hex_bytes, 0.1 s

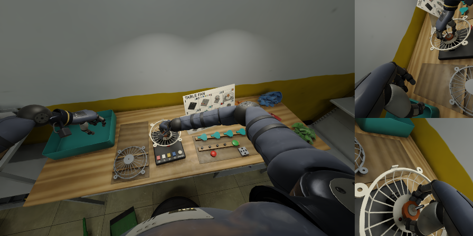R -80 683 427, 0 100 1, -70 -1 72, 35, tips 15 23 124, 24 73 125, 6 73 125, -10 40 64, -21 40 58. L -392 483 331, -7 100 5, -58 0 -82, 26, tips 15 -19 124, 15 -76 125, 6 -44 74, -10 -40 66, -21 -39 60. Camera 787, 0 77 64, 100 0 0

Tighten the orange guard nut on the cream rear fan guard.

7F78087FD8037F7A98CD38008008007FD7F17FD8017EE7FC8008007F18008008008007FF800800800800BA2800800800800800800800800800800800800800800800
